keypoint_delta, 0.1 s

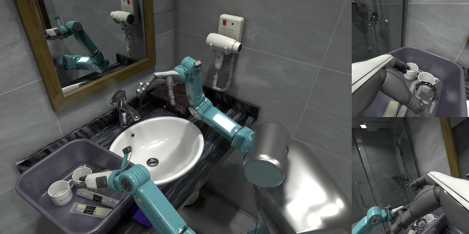R -65 451 717, -16 39 -91, -94 -35 2, 96, tips 16 -12 123, 21 106 124, 4 106 125. L -266 678 566, -25 67 69, 94 0 34, 96, tips 15 12 123, 21 -106 124, 4 -106 125. Camera 1651, 0 60 80, 100 0 0

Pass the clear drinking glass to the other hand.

R500500500t500500500i500500500 L497511508t500497501i500504501m500504500
